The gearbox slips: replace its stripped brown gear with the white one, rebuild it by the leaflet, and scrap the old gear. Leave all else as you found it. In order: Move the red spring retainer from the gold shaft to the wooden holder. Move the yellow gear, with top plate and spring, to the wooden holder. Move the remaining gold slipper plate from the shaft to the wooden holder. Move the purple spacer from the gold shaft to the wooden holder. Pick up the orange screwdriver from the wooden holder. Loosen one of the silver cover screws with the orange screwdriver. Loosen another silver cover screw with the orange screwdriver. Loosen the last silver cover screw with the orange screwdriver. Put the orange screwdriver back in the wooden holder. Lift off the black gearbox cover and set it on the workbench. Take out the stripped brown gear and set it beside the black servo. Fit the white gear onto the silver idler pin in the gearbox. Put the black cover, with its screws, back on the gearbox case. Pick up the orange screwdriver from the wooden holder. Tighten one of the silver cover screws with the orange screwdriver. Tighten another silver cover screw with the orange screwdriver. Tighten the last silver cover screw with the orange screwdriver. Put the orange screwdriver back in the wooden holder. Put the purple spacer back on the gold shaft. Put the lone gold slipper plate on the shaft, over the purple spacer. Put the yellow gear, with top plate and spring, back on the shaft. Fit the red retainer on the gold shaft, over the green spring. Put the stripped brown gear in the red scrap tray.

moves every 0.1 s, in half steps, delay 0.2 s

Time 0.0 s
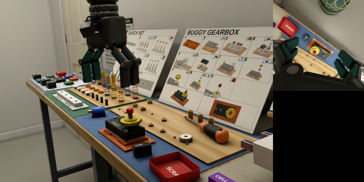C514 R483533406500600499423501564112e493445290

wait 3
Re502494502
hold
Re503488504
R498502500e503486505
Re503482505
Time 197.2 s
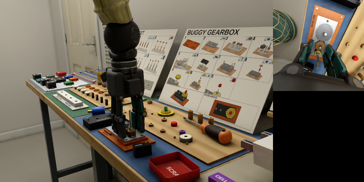C514 R490564417500600500586500551040e460398373

hold
hold
R500500500500500500493
R500486500
R498460500
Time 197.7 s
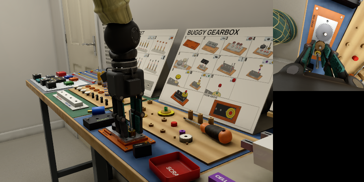C514 R490564418500600500586500551028e460398374

R498430498
R498406498e474436454
R509412492500490500500e492440449
R524440479500474500500
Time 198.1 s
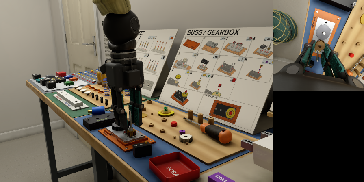C514 R490556417500600500586500551028e457392370

R538474468500454500500
R547502462500434500500
R550516457500420500500
R548520457498418498500
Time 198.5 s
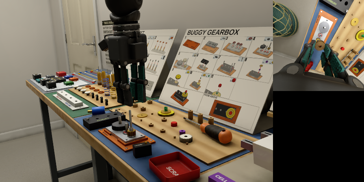C514 R496543412500600500570500571028e465383357

R548522457498416498500e585518448
R547522458500416498500
R541530463500418500500
R529546474500418500500
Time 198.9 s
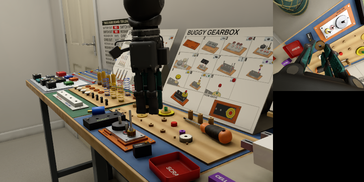C514 R505547404500600500522500597028e479385349

R516562487500428498500
R507574494500442498500
R500570500500464498500e535554519
R500556500500484500500e521544522
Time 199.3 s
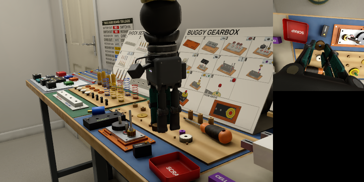C514 R512557398500600500464500593028e494394342

R500534500502496500500e506524519
R498514500
hold
hold
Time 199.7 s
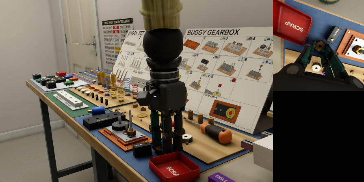C514 R513569398500600500448500586028e499403346

hold
R500500500500500500513
hold
hold
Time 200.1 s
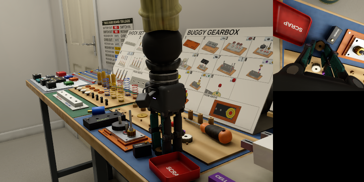C514 R513569398500600500449500586028e499403346

hold
R498488500
R498466500500502500500
R500454500500520500500
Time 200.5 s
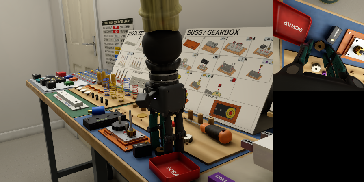C514 R513569398500600500449500586041e499402346

R500458500500550500500
R503468504500572502500
R509472506500578502500
R516474507500578500500e468482515
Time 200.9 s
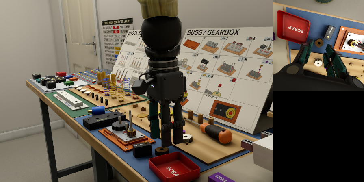C514 R513562398500600500465500594041e495397345

R520480510500578500500
R523488514500578500500
R527496513498578500500
R528500515500578502500
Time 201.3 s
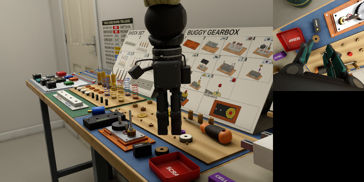C514 R516556400500600501522499597041e488393348

R527500513500578502500
R529500512500576500500e478512531
R525504513500574500500e478514533
R523508512500562500500e482516530
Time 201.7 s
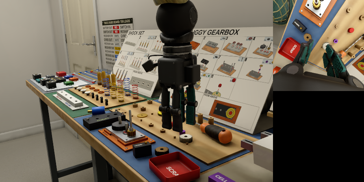C514 R522556403499600500573500568041e483394355

R516512509500538498500e490516522
R509512504500520498500e497512513
R502508502e499506506
Re500502502
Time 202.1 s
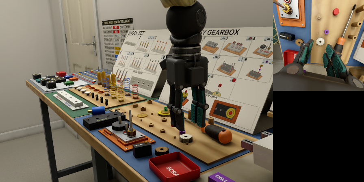C514 R527558405500600500596500529041e479398361

hold
hold
hold
R500500500500486500500
R500500502500470500500
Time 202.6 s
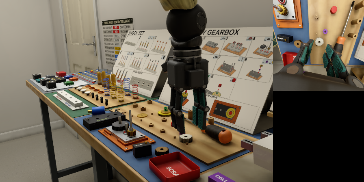C514 R527559405500600500596500527041e480399362

R503500504500452500500
R505500505500438500500
R505500505500436500500
R503500504500440500500
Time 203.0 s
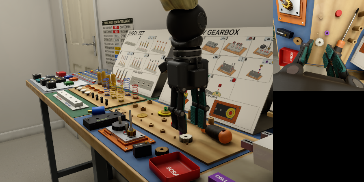C514 R527559406500600500586500552041e484399358

R502500502500454500500
R500500502500472500500
R500500502500486500500
R500498502
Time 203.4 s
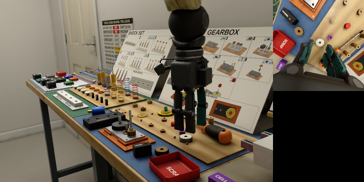C514 R528559407500600500559500581041e489400354

R500498502
hold
hold
R500500502500492500500
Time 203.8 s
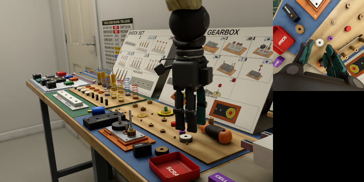C514 R528559407500600500556500583041e489400354

R500500502500484500500
R502500502500486500500
hold
hold
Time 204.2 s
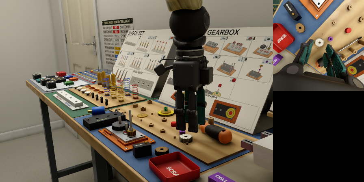C514 R529559407500600500549500587041e491400353

hold
hold
R500498498500518500500
R498498498500536500500
R493498497500554500500e477496517
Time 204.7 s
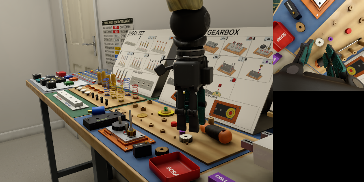C514 R529559407500600500553500585041e490400354

R493500495500566500500
R493500493500570500500
R493500495500566500500
R493498497500552500500
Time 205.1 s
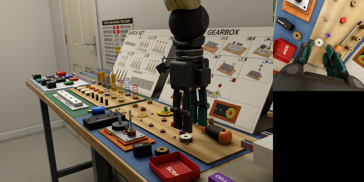C514 R528559407500600500581500558041e486399357

R498498498500534500500
R498500498500516500500
R497500496
hold
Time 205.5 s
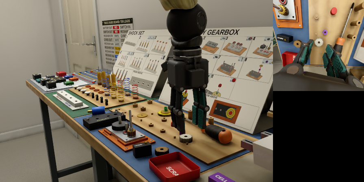C514 R527558406500600500596500528041e479399362

hold
hold
R498518498
R497534496
R498540498
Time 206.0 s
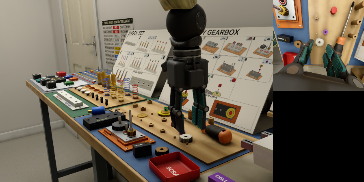C514 R527559406500600500596500527041e479399362

R500532500
R498520500
R498512500
hold
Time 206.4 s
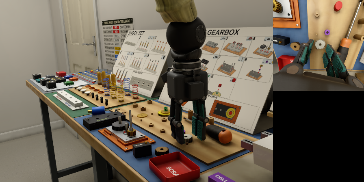C514 R526566405500600500596500527041e481404364

hold
hold
hold
R500500500500500500480
